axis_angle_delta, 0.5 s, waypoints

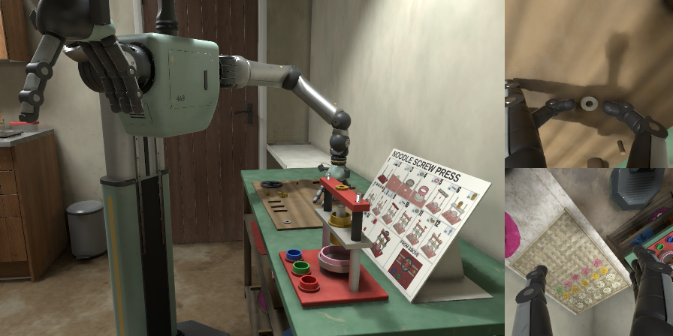R 376 -545 440, 0 0 -100, 0 100 0, 126, tips 0 -75 145, 23 74 147, 0 74 147, -23 74 147. L 418 527 11, -1 0 -100, 41 91 0, 35, tips 0 27 129, 23 -101 131, 0 -25 130, -23 -101 131. Base. Camera 825 -883 469, -48 85 -22, 87 49 -1

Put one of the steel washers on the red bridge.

right position: -0.1 0.0 0.0; rotation: 0.28 -0.96 -0.04 0.1
left position: 0.1 -0.1 -0.4; rotation: -0.17 -0.97 -0.17 0.4; gripper: 2.6; thumb: 0.0 -0.5 0.1; index: 0.0 -0.2 -0.2; middle: 0.0 0.4 0.1; ring: 0.0 -0.3 -0.3
base: 0.0 0.0 0.0
